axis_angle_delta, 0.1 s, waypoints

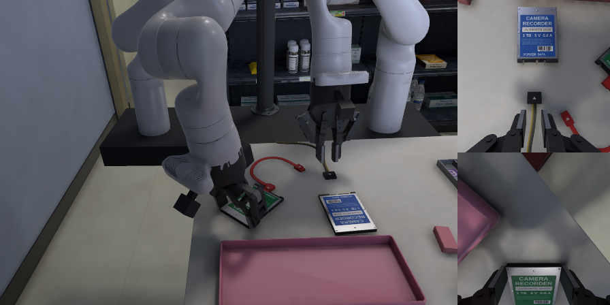R 508 -66 21, -19 16 -97, -65 -76 0, 69. L 358 116 48, 24 3 -97, 12 -99 0, 21. Camera 983 -32 437, -84 -7 -53, -6 100 -5

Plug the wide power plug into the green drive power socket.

right position: 0.0 0.0 0.0; rotation: 0.94 0.31 -0.10 0.3; gripper: 5.9
left position: 0.0 -0.1 0.0; rotation: 0.19 0.58 -0.79 0.5
